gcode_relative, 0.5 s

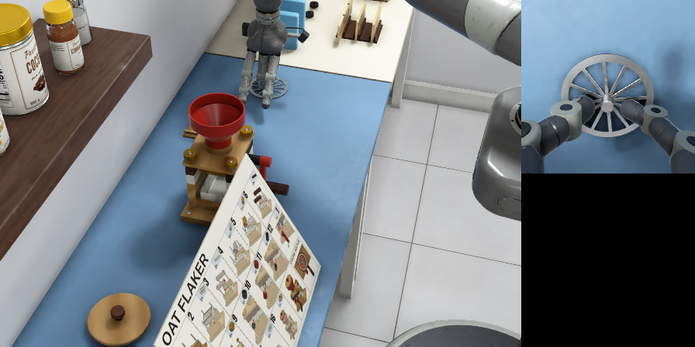R 725 -344 31, 0 0 -100, -10 100 0, 26, tips 0 -26 176, 30 125 157, 0 23 178, -30 125 157. Base. Camera 159 1089 1098, 28 -68 -67, -93 -38 -1

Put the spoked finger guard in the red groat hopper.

G91 G1 X-0.4 Y0.1 Z-1.0 A0.0 B0.0 C0.0 S16.6
M100 (thumb) 0.0 4.9 -0.1
M100 (middle) 0.0 -5.0 -0.6
